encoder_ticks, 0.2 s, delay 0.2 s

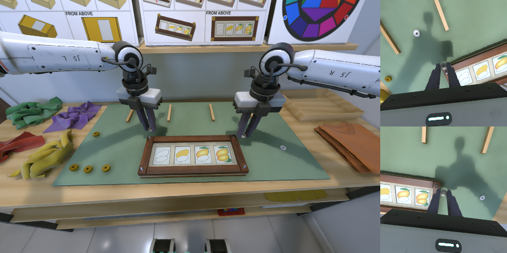R joints 102 43 -98 100 -82 89 55, 466 -202 82, 0 -1 -100, 3 -100 1, 21. L joints 112 31 -114 90 -71 78 40, 501 159 78, 0 0 -100, -23 -97 0, 20. Torso joints 273. Base. Head 0 46. Camera 151 0 443, 70 0 -72, 0 -100 0
3206,2539,937,3188,1120,3066,2673,21,3322,2398,749,3073,1240,2936,2502,20,273,0,0,2048,2049,2568

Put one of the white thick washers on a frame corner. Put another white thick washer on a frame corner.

3212,2503,927,3194,1130,3049,2712,14,3324,2396,752,3081,1244,2938,2510,14,273,0,0,2048,2048,2568
